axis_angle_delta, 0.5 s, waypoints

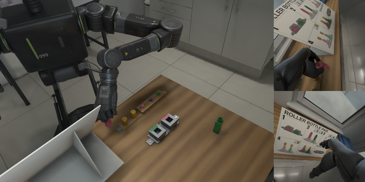R 453 -138 283, 0 0 -100, 100 0 0, 96, tips 15 -12 123, 21 106 124, 4 106 125, -13 107 122, -28 104 102. L 434 128 61, -1 0 -100, -84 54 1, 6, tips 15 -32 124, 16 -61 126, 6 -44 68, -10 -40 60, -21 -40 54. Base. Camera 944 115 641, -70 20 -69, 35 93 -9

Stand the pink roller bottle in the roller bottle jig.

right position: 0.0 0.0 0.0
left position: 2.3 5.7 6.3; rotation: -0.14 0.31 0.94 18.7; gripper: 0.0; thumb: 0.3 -2.8 -1.2; index: 0.4 2.7 -1.2; middle: 0.0 -0.1 -0.5; ring: 0.0 -0.1 -0.4; little: 0.0 0.0 -0.3
base: 0.0 0.0 0.0
